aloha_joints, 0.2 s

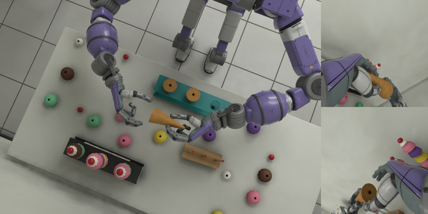R joints 65 45 -26 103 105 -32 47, 582 -96 1072, 0 100 0, 100 0 0, 69, tips 15 5 125, 24 89 126, 7 89 126, -10 40 66. L joints 101 51 -79 106 120 0 48, 583 8 1071, 0 -100 0, -100 0 1, 24, tips 15 -27 124, 23 -66 125, 6 -66 125, -10 -42 56. Torso joints 372. Base. Camera 695 16 2256, -12 -5 -99, -37 93 0
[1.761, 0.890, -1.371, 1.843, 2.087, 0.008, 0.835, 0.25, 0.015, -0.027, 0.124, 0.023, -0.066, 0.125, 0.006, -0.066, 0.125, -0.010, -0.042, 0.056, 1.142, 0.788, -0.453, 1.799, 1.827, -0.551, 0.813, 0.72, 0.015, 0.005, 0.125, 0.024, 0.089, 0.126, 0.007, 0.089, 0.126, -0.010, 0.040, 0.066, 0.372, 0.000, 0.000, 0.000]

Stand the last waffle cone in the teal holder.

[1.759, 0.890, -1.367, 1.843, 2.086, 0.007, 0.834, 0.09, 0.016, -0.039, 0.121, 0.023, -0.059, 0.124, 0.006, -0.059, 0.122, -0.010, -0.043, 0.056, 1.145, 0.765, -0.484, 1.812, 1.787, -0.512, 0.857, 0.72, 0.015, 0.005, 0.125, 0.024, 0.090, 0.126, 0.007, 0.089, 0.126, -0.010, 0.040, 0.066, 0.372, 0.000, 0.000, 0.000]
